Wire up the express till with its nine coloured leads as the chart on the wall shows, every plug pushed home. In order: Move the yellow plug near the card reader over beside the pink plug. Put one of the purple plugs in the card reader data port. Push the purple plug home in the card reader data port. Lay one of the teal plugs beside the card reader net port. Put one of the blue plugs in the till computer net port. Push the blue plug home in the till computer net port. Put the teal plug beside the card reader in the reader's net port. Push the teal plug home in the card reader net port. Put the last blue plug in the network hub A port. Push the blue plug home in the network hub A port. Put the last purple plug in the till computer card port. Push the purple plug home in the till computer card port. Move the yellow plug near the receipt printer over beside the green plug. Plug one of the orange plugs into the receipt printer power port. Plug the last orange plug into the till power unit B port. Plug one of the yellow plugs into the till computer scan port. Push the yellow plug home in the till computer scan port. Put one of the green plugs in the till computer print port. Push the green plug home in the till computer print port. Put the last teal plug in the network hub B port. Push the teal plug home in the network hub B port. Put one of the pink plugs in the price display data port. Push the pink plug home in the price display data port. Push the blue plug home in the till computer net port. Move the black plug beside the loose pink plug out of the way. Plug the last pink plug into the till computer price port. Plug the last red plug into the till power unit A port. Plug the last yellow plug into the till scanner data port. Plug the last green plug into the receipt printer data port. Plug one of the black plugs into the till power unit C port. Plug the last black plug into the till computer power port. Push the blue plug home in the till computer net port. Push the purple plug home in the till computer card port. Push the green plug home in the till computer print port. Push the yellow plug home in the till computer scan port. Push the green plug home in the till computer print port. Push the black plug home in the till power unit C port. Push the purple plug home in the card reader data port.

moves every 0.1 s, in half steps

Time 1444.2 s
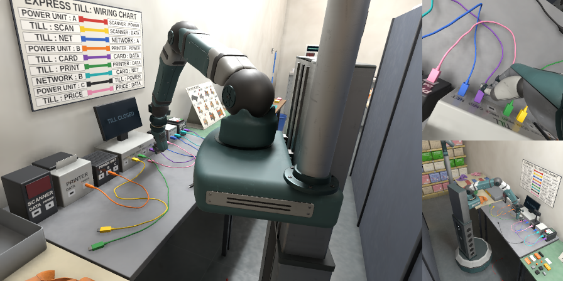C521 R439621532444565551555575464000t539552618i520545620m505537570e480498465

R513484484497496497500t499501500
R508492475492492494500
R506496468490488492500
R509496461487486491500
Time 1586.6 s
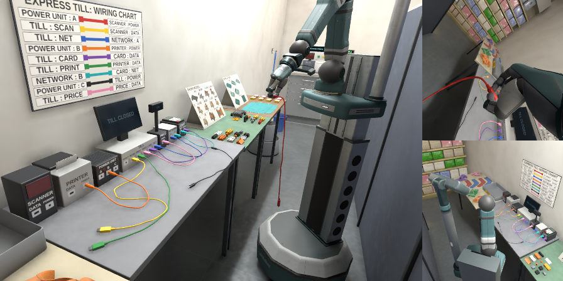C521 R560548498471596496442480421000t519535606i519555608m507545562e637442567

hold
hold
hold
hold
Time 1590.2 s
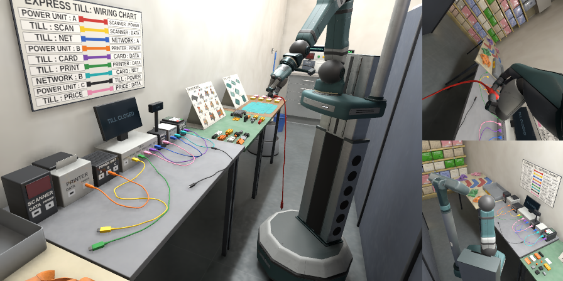C521 R560548498471596496442480421000t515535606i519555608m507545562e637442567

hold
hold
hold
hold
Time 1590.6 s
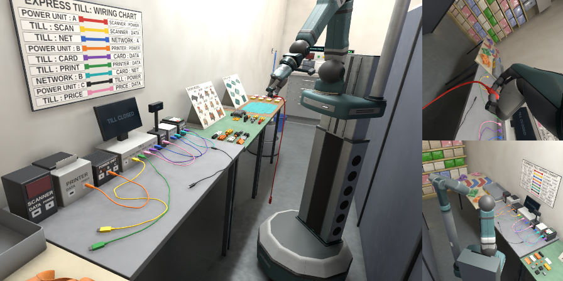C521 R560548498471596496442480421000t515535606i519555608m507545562e637442567

Rt504513493
hold
hold
hold
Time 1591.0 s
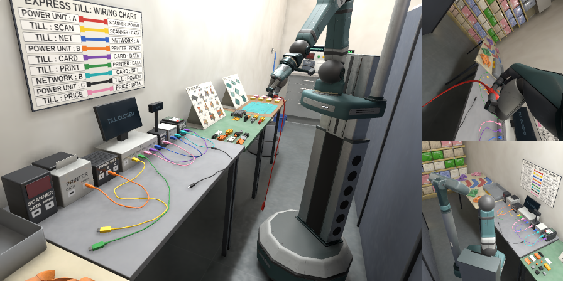C521 R560548498471596496442480421000t516535606i519555608m507545562e637442567

hold
hold
hold
hold
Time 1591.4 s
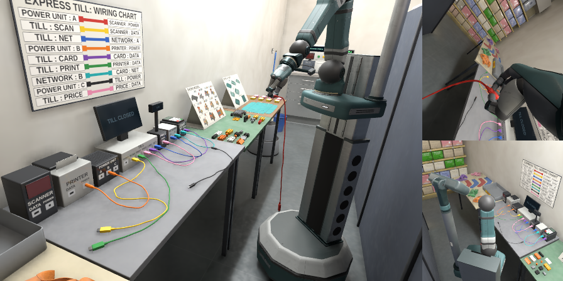C521 R560548498471596496442480421000t516535606i519555608m507545562e637442567

R497478505500500502500
R492454510501500504500
R489432515501500506500
R486422520501500506500
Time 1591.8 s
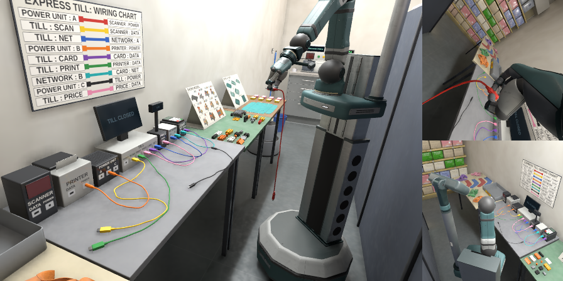C521 R558539500469595497443479421000t516535606i519555608m507545562e642441572

R484416520502500508500
R482414519502500508500t504517491i504484488
R483414521502502508500t504520489i504481486
R484414520504502507500t504522487i505479484
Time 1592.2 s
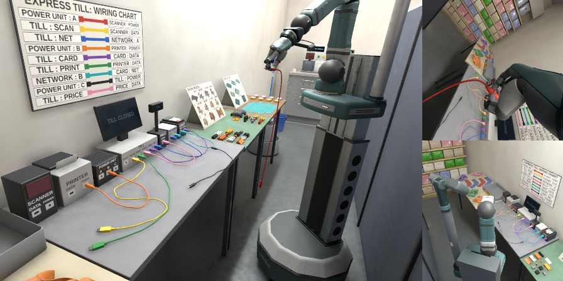C521 R555521504464593499444477421000t517535606i519555608m507545562e651441579

R484418520504502507500t505524484i506477481
R483424523504502507500t505526482i506475478
R481432532503504505500t506527481i507474477
R480442542503508505500
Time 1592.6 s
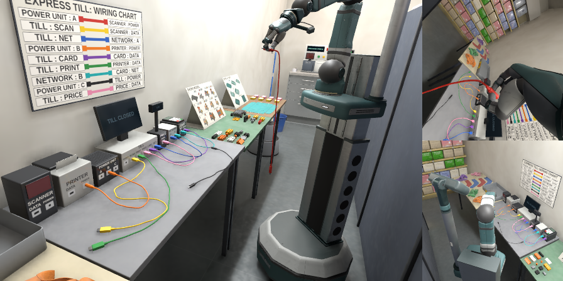C521 R551504509459591502444476421000t516536605i519555608m507545562e657442583

R479458555503510503500t505525483i506475478
R479474563505512503500t505522486i506477481m500501499
R476486570504514501500t504518489i505480485m500501498
R474496568504516501500t504515492i504483488
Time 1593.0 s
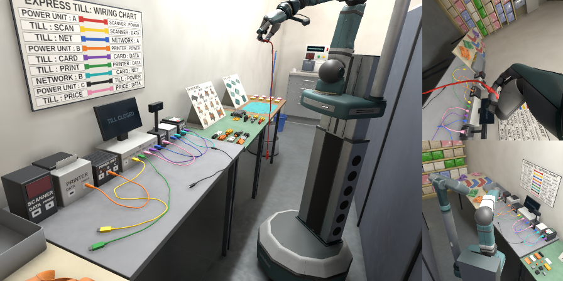C521 R547498522458590507437477426000t517536605i519555608m507546561e662443584

R481500546t503514493i503484489
R490500519502504500500t504517491i504482487m500500501
hold
Rt503513494i503486490
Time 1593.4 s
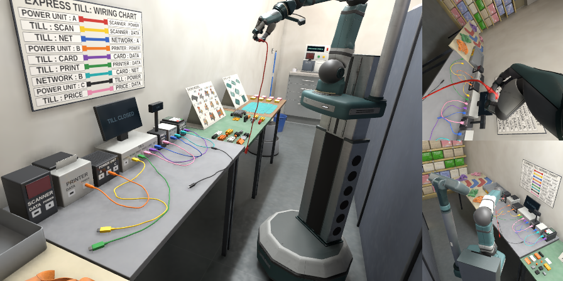C521 R545498528459590511434478428000t517535605i519555608m507546561e662443583

hold
hold
Rm500499501
hold
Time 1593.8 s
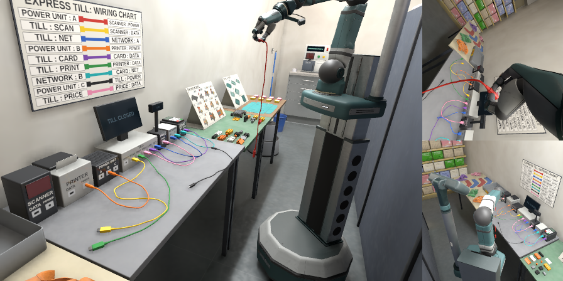C521 R545498528458590511434478428000t517535606i519555608m507546562e662443583

hold
hold
hold
hold
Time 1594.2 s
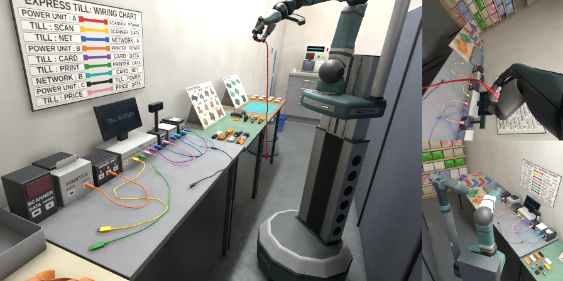C521 R545498528458590511434478428000t517535606i519555608m507545562e662443583

hold
hold
hold
hold
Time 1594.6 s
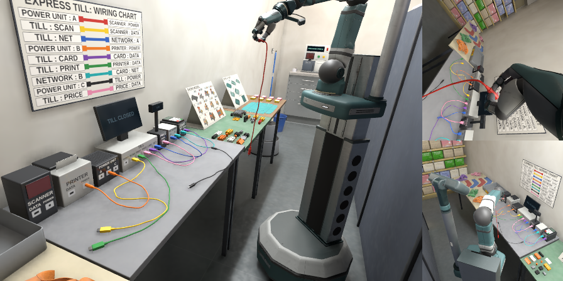C521 R545498528458590511434478428000t517535606i519555608m507545562e662443583

hold
hold
hold
hold
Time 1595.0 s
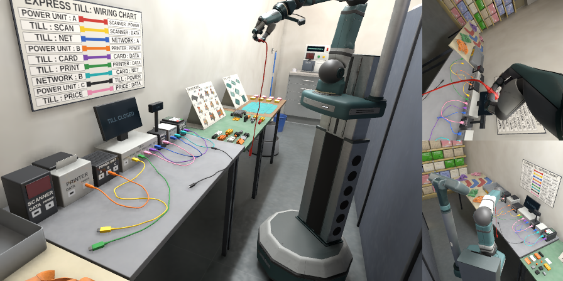C521 R545498528458590511434478428000t517535606i519555608m507545562e662443583

hold
hold
hold
hold
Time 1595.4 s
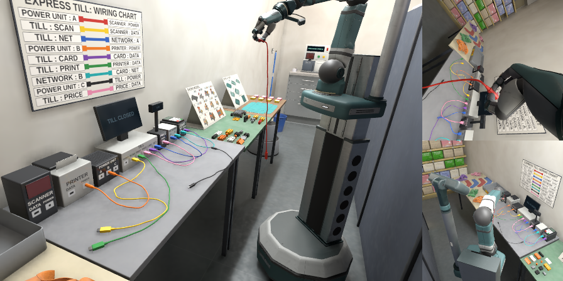C521 R545498528458590511434478428000t517535606i519555608m507545562e662443583

hold
hold
hold
hold
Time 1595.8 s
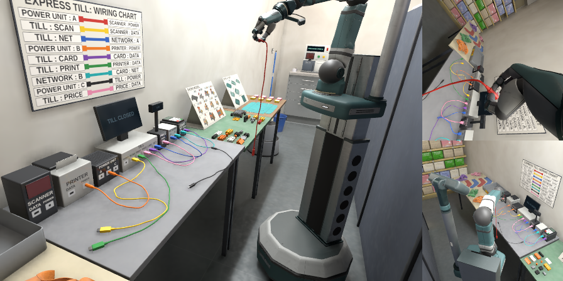C521 R545498528458590511434478428000t517535606i519555608m507545562e662443583

hold
hold
hold
hold
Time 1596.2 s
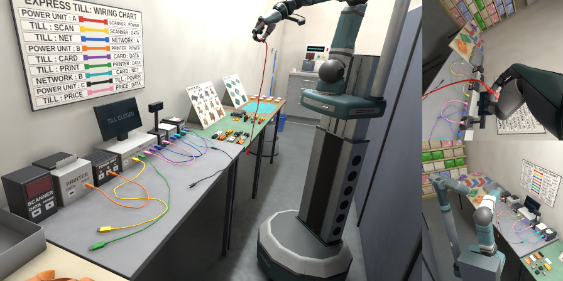C521 R545498528458590511434478428000t517535606i519555608m507545562e662443583

hold
hold
hold
hold
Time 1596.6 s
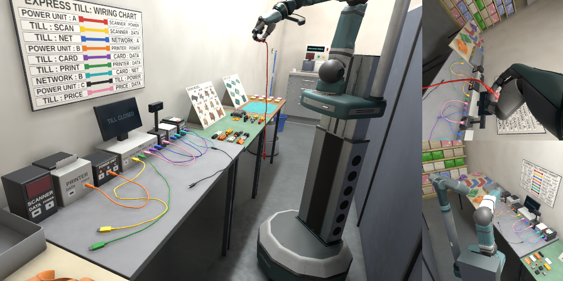C521 R545498528458590511434478428000t517535606i519555608m507545562e662443583

hold
hold
hold
hold
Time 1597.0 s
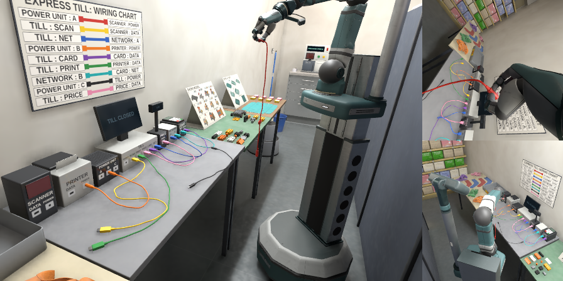C521 R545498528458590511434478428000t517535606i519555608m507545562e662443583

hold
hold
hold
hold
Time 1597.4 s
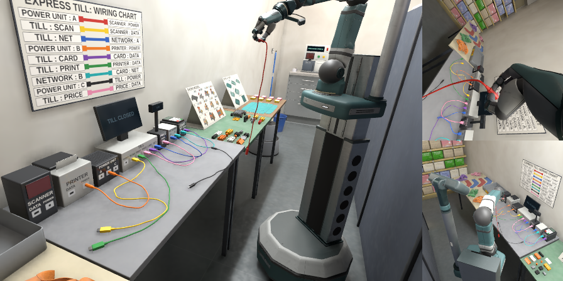C521 R545498528458590511434478428000t517535606i519555608m507545562e662443583

R478500510500504500500
R455500519502508500500
R435500529502512500500
R426500535502512500500t504517491i504484488
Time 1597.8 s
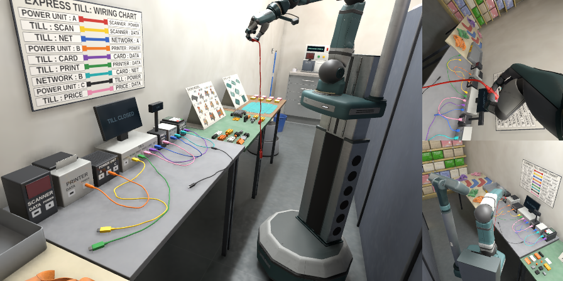C521 R536498531459590514430479432000t517535606i519555608m507545562e657442580

R428500543503514497500t504519489i505481486
R436500551503514497500t504522486i505479483
R448498563504514499500t504525484i506477481
R462498569504514499500t505527482i507475478
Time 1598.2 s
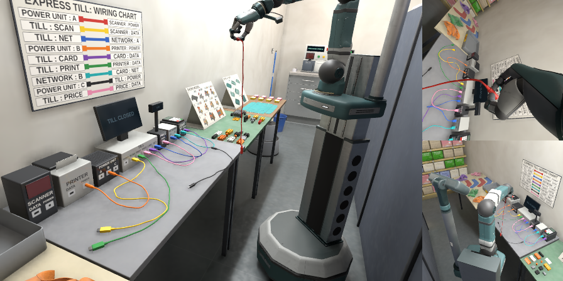C521 R524498540463591519424482438000t517535605i519555608m507545562e647441576

R475498574504516499500t505527481i507474477
R484500576504514499500
R488498577504514499500
R491498579504514499500
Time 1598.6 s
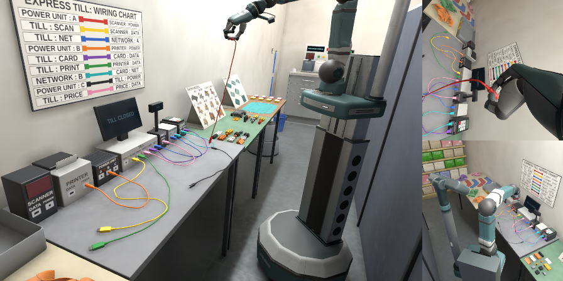C521 R519498557467591525417484447000t517536605i519555608m507545562e646441576

R491500579503514497500
R491500579503514497500
R491498579503514497500
R491498579503514497500
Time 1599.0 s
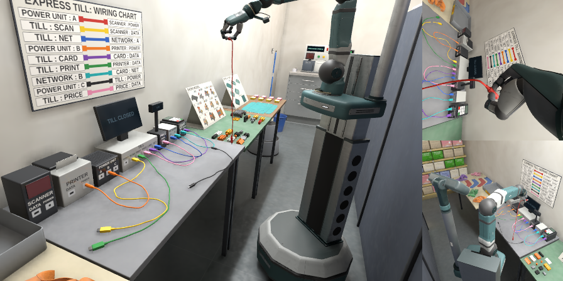C521 R518497574471591531411487456000t517536605i519555608m507545562e645441576

R491500579505514497500
R490500577503512497500
R492500568503512497500
R495500555502510500500
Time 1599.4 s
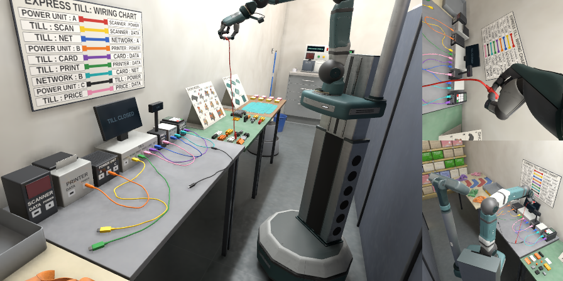C521 R516497589477591535407490464000t517536605i519555608m507545562e641441576

R498500533502506500500t505525483i507475478
Rt504523485i506477480
Rt504519489i505479484m500501499
Rt503516492i504482487m500501498
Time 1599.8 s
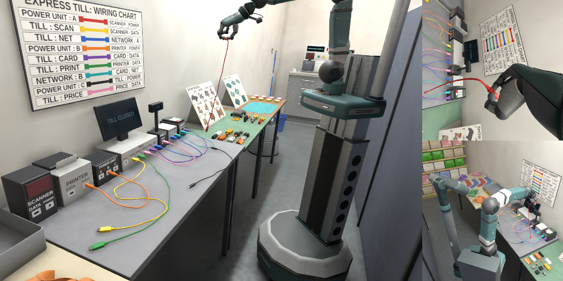C521 R516497593478590536406491466000t517536605i519555608m507545562e641441577

Rt502512495i503486490
Rm499500500
B500500506
B500500516
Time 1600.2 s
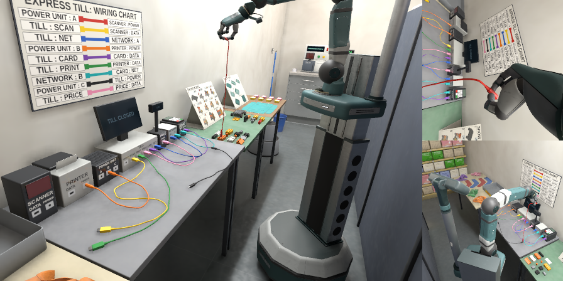C521 R516497593478590536406491466000t517535606i519555608m506546561e641441577

Rt503514493m501500501 B500500528
R500498498 B500500538
B500500548
R500500498 B500500557
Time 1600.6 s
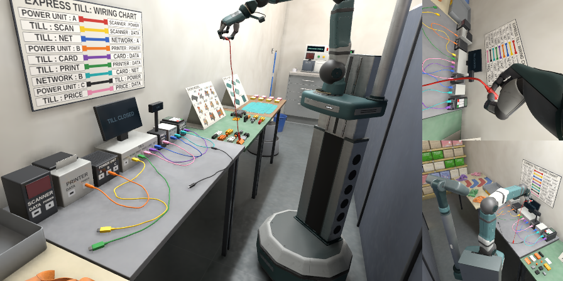C521 R515497577474590534411491456000t518535606i519555608m507546562e641441574

B500500565
R501500498 B500500571
B500500576
B500500578
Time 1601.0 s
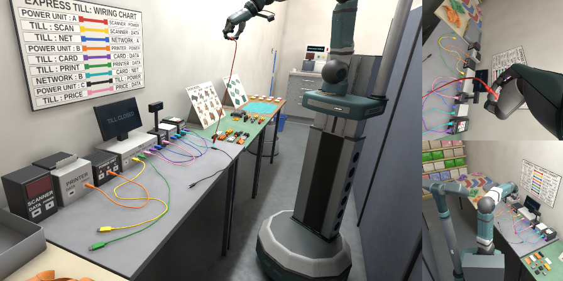C521 R519497547468590528422491438000t518535606i519555608m507546562e643441571

R500500500500500500500 B500500580
B500500579
B500500577
B500500573
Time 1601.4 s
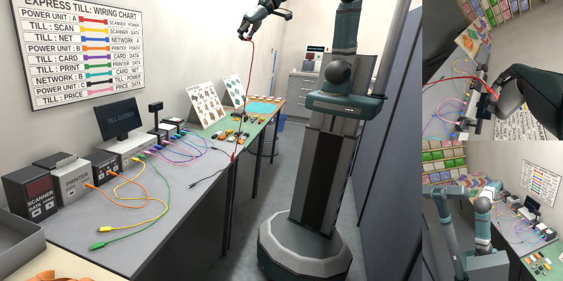C521 R532497514462590519438491422000t518535606i519555608m507546562e646441567

B500500568
B500500561
B500500553
B500500543
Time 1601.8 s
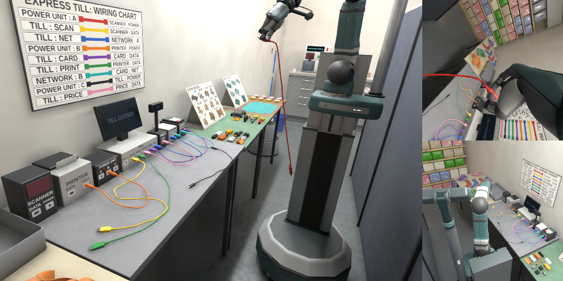C521 R545497494459590513453491412000t518535606i519555608m507546562e649441564

B500500533
R498500500 B500500522
B500500511
R498500500 B503500502
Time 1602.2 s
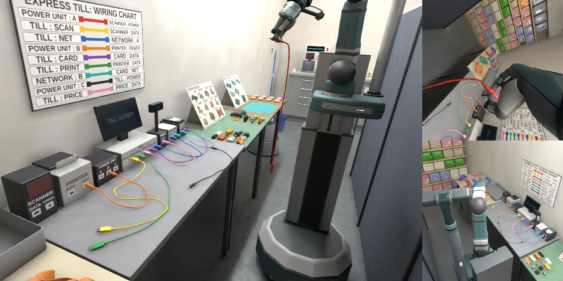C521 R553497484458590509460491409000t518535606i519555608m507546562e650441563

B510500499
R500500498 B520500499
B530500499
B539500499
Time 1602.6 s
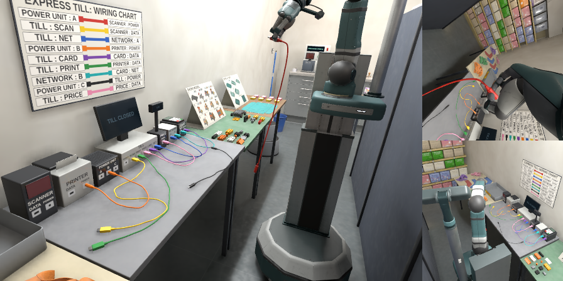C521 R550497477458590509460491409000t518535606i519555608m507546562e647441556

B546500499
B553500499
B559500499
B563500499
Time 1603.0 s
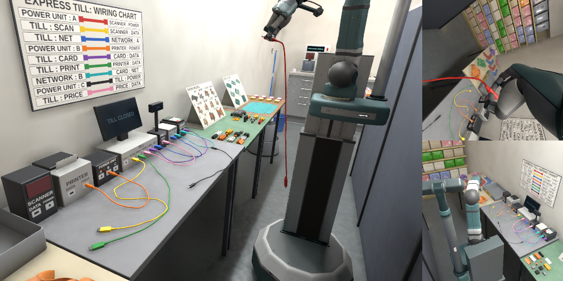C521 R542497460458590509460491409000t518535606i519555608m507546562e639441536

B567500499
B569500499
B569500499
B569500499
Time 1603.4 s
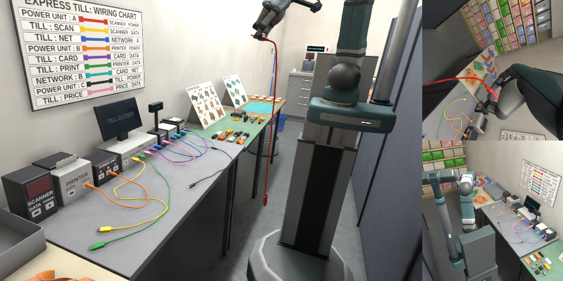C521 R531497433458590509460491409000t518535606i519555608m507546562e627441509

B568500499
B564500499
B559500499
B553500499
